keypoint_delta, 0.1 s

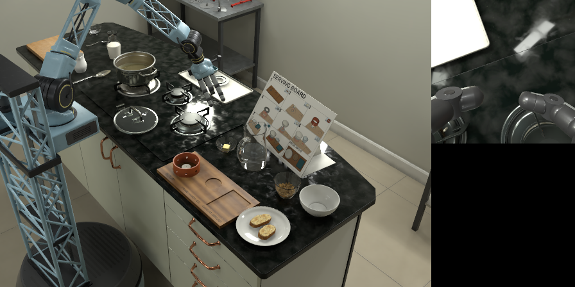R -25 1243 2106, 30 94 15, 28 7 -96, 40, tips 0 -35 161, 30 121 160, 0 29 159, -30 119 162. Base. Camera 1367, 0 60 80, 100 0 0

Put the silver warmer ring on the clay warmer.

R510511552498497510506499503t500501497i500504496m500502501r500506495 B500500500
